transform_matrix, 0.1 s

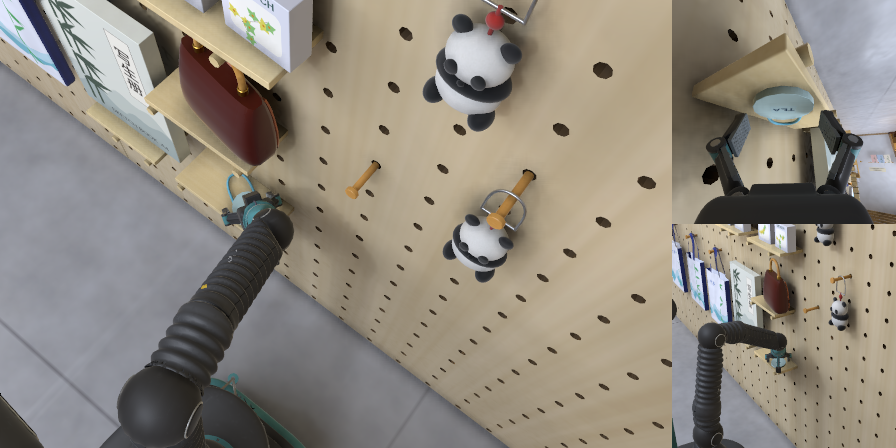R 534 252 552, 30 57 -77, -88 47 0, 86. Camera 151 -195 1734, 36 21 -91, 61 -79 5
matrix: -0.361 -0.883 0.300 0.534 -0.675 0.469 0.569 0.252 -0.643 0.003 -0.766 0.552; gripper: 0.086

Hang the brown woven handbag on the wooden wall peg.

matrix: -0.361 -0.883 0.300 0.529 -0.676 0.469 0.569 0.247 -0.643 0.003 -0.766 0.570
